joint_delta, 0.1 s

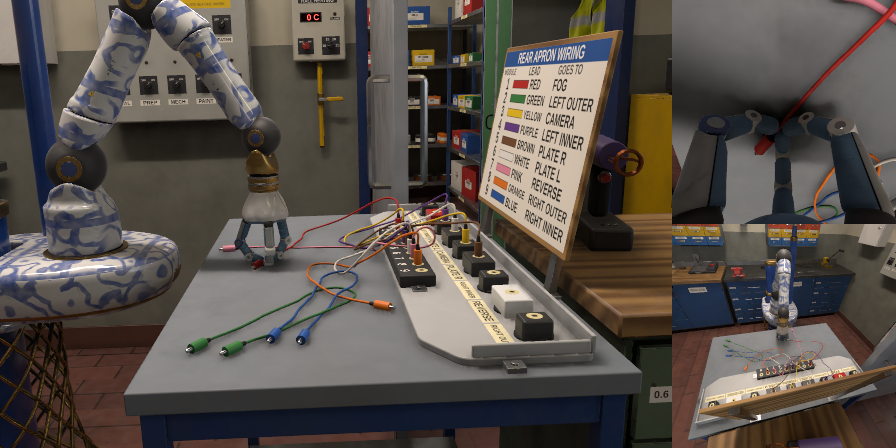R joints -5 22 -12 125 8 33 5, 422 -38 850, 0 0 -100, 95 -30 0, 3, tips 0 -15 132, 7 3 133, -6 2 133. Torso joints 493. Base. Camera 520 -1242 1203, 3 97 -22, 100 -4 -3

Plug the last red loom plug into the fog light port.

R499497499501498504501497t500503499i494498496m507498496 B500500500
